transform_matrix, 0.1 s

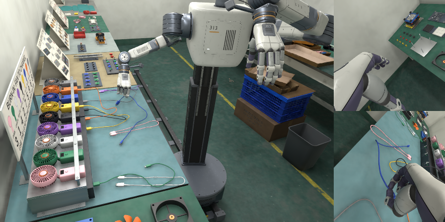R -11 -473 52, 3 -13 -99, 98 21 0, 0, tips 17 43 106, 19 56 107, 6 44 66, -10 42 59, -21 41 54. L 607 -16 498, 0 0 -100, -100 0 0, 96, tips 15 12 123, 21 -106 124, 4 -106 125, -13 -107 122, -28 -104 102. Base. Camera 1285 -321 791, -84 6 -54, 4 100 5
right matrix: -0.209 0.977 0.032 -0.011 0.969 0.212 -0.130 -0.473 -0.134 0.003 -0.991 0.052; gripper: 0.000; thumb: 0.017 0.043 0.106; index: 0.019 0.056 0.107; middle: 0.006 0.044 0.066; ring: -0.010 0.042 0.059; little: -0.021 0.041 0.054
left matrix: 0.001 -1.000 -0.001 0.607 -1.000 -0.001 0.000 -0.016 0.000 0.001 -1.000 0.498; gripper: 0.096; thumb: 0.015 0.012 0.123; index: 0.021 -0.106 0.124; middle: 0.004 -0.106 0.125; ring: -0.013 -0.107 0.122; little: -0.028 -0.104 0.102
base: 0.000 0.000 0.000

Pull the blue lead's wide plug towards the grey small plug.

right matrix: -0.211 0.977 0.028 -0.011 0.968 0.213 -0.132 -0.467 -0.135 -0.001 -0.991 0.035; thumb: 0.018 0.047 0.104; index: 0.019 0.053 0.106; middle: 0.006 0.044 0.067; ring: -0.010 0.041 0.059
left matrix: 0.001 -1.000 -0.001 0.607 -1.000 -0.001 0.000 -0.015 0.000 0.001 -1.000 0.497
